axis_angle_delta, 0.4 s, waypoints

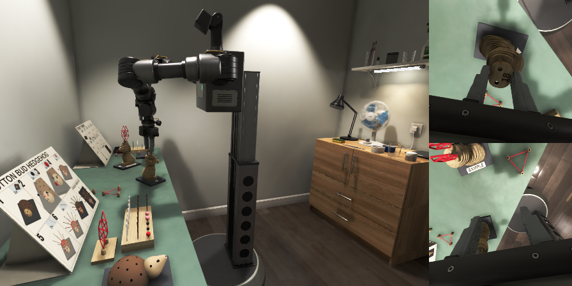R 439 -280 321, 0 0 -100, -77 -64 0, 59. L 404 -26 184, 0 0 -100, -64 76 -1, 33. Base. Camera 297 1176 480, -20 -96 -22, -98 20 2

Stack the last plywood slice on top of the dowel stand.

right position: 0.0 0.0 0.0
left position: 0.0 0.0 -1.7; gripper: 2.3
base: 0.0 0.0 0.0
